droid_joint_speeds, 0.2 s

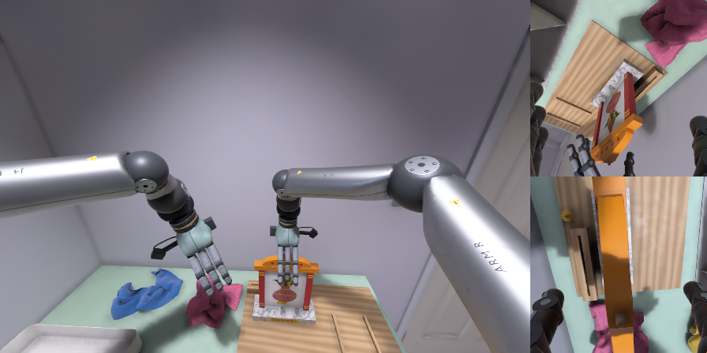R joints 115 18 -124 79 -71 30 -20, 607 -149 285, -4 0 -100, -98 19 4, 112, tips 0 -62 150, 23 92 138, 0 68 149, -23 90 139. L joints 123 34 -107 107 -65 25 7, 532 82 385, 9 -28 -96, 95 33 0, 126, tips 0 76 145, 23 -74 147, 0 -74 147, -23 -74 147. Torso joints 776. Base. Camera 149 -12 782, 92 -12 -36, -13 -99 0

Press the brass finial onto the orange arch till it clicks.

[0.00, 0.00, 0.00, 0.01, 0.00, -0.01, 0.01, 0.00, 0.000, -0.011, -0.004, 0.000, 0.004, -0.005, 0.000, 0.000, 0.000, 0.000, 0.040, -0.032, 0.00, 0.00, 0.00, 0.00, 0.00, 0.00, 0.00, 0.00, 0.000, 0.000, 0.000, 0.000, 0.000, 0.000, 0.000, 0.000, 0.000, 0.000, 0.000, 0.000, 0.000, 0.000, 0.000, 0.00]
